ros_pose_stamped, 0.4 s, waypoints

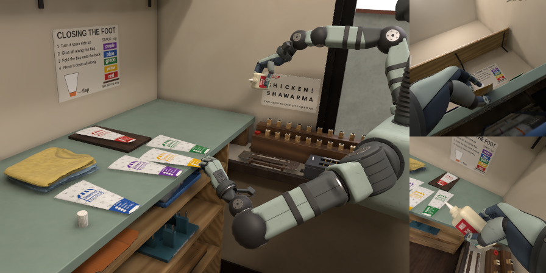R 582 -142 1035, 0 41 -91, 100 -1 -1, 23, tips 12 18 105, 18 54 105, 3 53 106, -11 53 103. L 573 177 802, 91 -33 -24, -29 -10 -95, 15, tips 13 -20 105, 13 -59 106, 5 -36 63, -8 -34 56. Base. Camera -125 1078 1331, 58 -74 -35, -78 -63 4
right_pose: {position: {x: 0.5824, y: -0.1416, z: 1.0348}, orientation: {x: -0.694, y: -0.688, z: -0.147, w: 0.152}}
right_gripper: {position: 0.0232}
right_thumb: {thumb_x: 0.0121, thumb_y: 0.0176, thumb_z: 0.1052}
right_index: {index_x: 0.0175, index_y: 0.0537, index_z: 0.1054}
right_middle: {middle_x: 0.0031, middle_y: 0.0531, middle_z: 0.1055}
right_ring: {ring_x: -0.0110, ring_y: 0.0527, ring_z: 0.1028}
left_pose: {position: {x: 0.5734, y: 0.1775, z: 0.8015}, orientation: {x: -0.515, y: 0.598, z: -0.534, w: 0.304}}
left_gripper: {position: 0.0153}
left_thumb: {thumb_x: 0.0126, thumb_y: -0.0197, thumb_z: 0.1049}
left_index: {index_x: 0.0129, index_y: -0.0588, index_z: 0.1057}
left_middle: {middle_x: 0.0052, middle_y: -0.0364, middle_z: 0.0627}
left_ring: {ring_x: -0.0085, ring_y: -0.0338, ring_z: 0.0560}
base: {forward: 0.0000, left: 0.0000, turn_left: 0.000}

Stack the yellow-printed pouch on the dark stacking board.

right_pose: {position: {x: 0.5817, y: -0.1421, z: 1.0353}, orientation: {x: -0.694, y: -0.688, z: -0.147, w: 0.152}}
right_gripper: {position: 0.0081}
right_thumb: {thumb_x: 0.0125, thumb_y: 0.0328, thumb_z: 0.1022}
right_index: {index_x: 0.0172, index_y: 0.0463, index_z: 0.1033}
right_middle: {middle_x: 0.0030, middle_y: 0.0494, middle_z: 0.1045}
right_ring: {ring_x: -0.0104, ring_y: 0.0504, ring_z: 0.1020}
left_pose: {position: {x: 0.5863, y: 0.1820, z: 0.8015}, orientation: {x: -0.515, y: 0.598, z: -0.534, w: 0.303}}
left_thumb: {thumb_x: 0.0126, thumb_y: -0.0207, thumb_z: 0.1049}
left_index: {index_x: 0.0128, index_y: -0.0586, index_z: 0.1057}
left_middle: {middle_x: 0.0049, middle_y: -0.0365, middle_z: 0.0623}
left_ring: {ring_x: -0.0082, ring_y: -0.0339, ring_z: 0.0553}
base: {forward: -0.0001, left: -0.0001, turn_left: 0.000}
